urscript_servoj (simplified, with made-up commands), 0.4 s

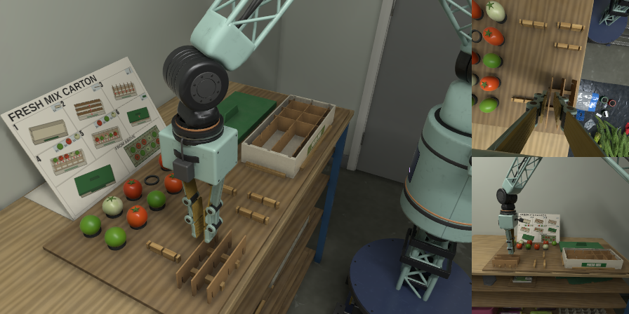R joints -57 45 91 0 44 147, 496 709 103, 0 0 -100, -100 0 0, 18. Torso joints 147. Base. Camera 161 1184 695, 39 -72 -58, -88 -48 1
servoj([-0.9896, 0.7775, 1.5902, 0.0000, 0.7749, 2.5627])
rq_move(229)
set_torso([0.147])
set_base([0.000, 0.000, 0.0000])

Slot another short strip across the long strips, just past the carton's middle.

servoj([-0.9897, 0.7986, 1.6002, 0.0007, 0.7414, 2.5622])
set_base([0.000, 0.000, -0.0001])
